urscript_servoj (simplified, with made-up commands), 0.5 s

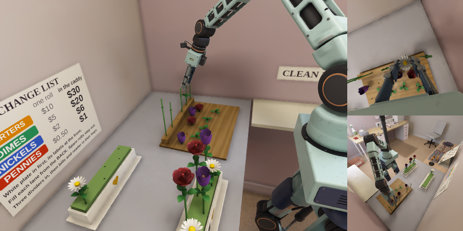R joints 54 46 17 83 1 36 -37, 552 -402 171, 35 -4 -93, -12 -99 -1, 39. Torso joints 413. Base. Camera 252 527 615, 32 -78 -54, -94 -33 -8
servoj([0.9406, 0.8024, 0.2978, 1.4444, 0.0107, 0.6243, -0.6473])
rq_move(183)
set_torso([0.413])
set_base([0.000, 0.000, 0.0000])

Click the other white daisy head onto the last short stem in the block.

servoj([0.9412, 0.8204, 0.2963, 1.4466, 0.0094, 0.6057, -0.6521])
rq_move(212)
